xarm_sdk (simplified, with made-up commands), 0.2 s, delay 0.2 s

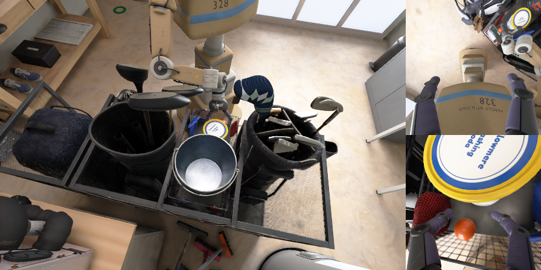R 447 -272 790, 54 -25 -80, -66 -72 -22, 72, tips 0 -47 146, 0 42 147. L 284 -10 1276, 0 0 -100, 0 -100 0, 126, tips 0 75 146, 0 -74 147. Camera 771 -607 1612, -36 26 -90, 54 84 3
right.set_servo_cartesian([446.6, -272.1, 789.7, -165.0, -33.7, -50.7])
right.set_gripper_position(487)
right.move_thumb(0.0, -46.7, 146.2)
right.move_index(0.0, 42.1, 147.0)
left.set_servo_cartesian([283.6, -10.5, 1276.0, -179.9, 0.1, 0.0])
left.set_gripper_position(850)
left.move_thumb(0.0, 74.6, 146.0)
left.move_index(0.0, -74.1, 146.5)

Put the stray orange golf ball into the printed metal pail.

right.set_servo_cartesian([444.8, -262.7, 785.0, -164.1, -29.1, -48.8])
right.set_gripper_position(405)
right.move_thumb(0.0, -37.8, 145.7)
right.move_index(0.0, 35.1, 146.4)
left.set_servo_cartesian([283.6, -10.5, 1276.0, -180.0, 0.0, 0.0])
